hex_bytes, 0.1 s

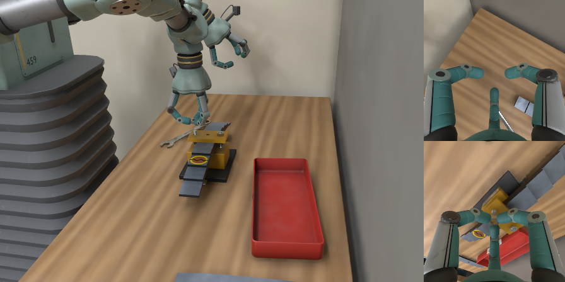R -62 409 948, 0 100 -1, 100 0 4, 12, tips 0 -15 132, 12 7 132, -12 7 132. L 70 328 1257, 61 78 12, 61 -37 -70, 41, tips 0 28 133, 25 -14 133, -25 -14 133. Base. Camera 1368, -2 44 90, 100 4 0

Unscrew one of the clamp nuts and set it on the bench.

7F57BD7F48017FF88EFFF800800800800800800800800800800800800800800800B63800800800800800800800800800800800800
